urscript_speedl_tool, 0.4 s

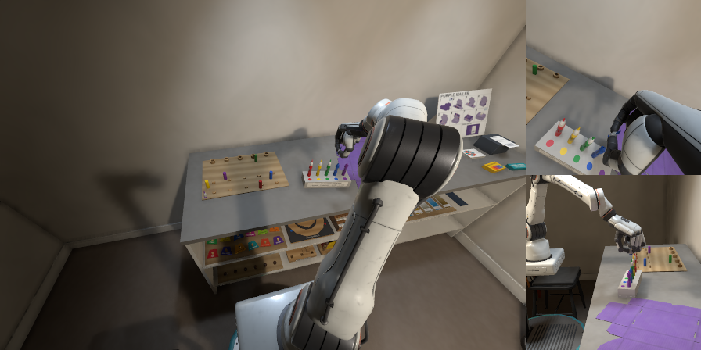R 352 532 706, -5 100 3, -2 -3 100, 1, tips 24 49 154, 26 78 157, 9 64 89, -14 60 80, -31 60 72. Base. Camera 1520, 0 69 72, 100 0 0

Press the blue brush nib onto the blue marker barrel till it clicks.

speedl(in_tool([-0.042, -0.001, 0.108, 0.02, -0.06, -0.11]), a=5)
rq_move(255)
set_thumb([0.000, 0.000, 0.000])
set_index([0.000, 0.000, 0.000])
set_middle([0.000, 0.000, 0.000])
set_ring([0.000, 0.000, 0.000])
set_little([0.000, 0.000, 0.000])
set_base([0.000, 0.000, 0.000])
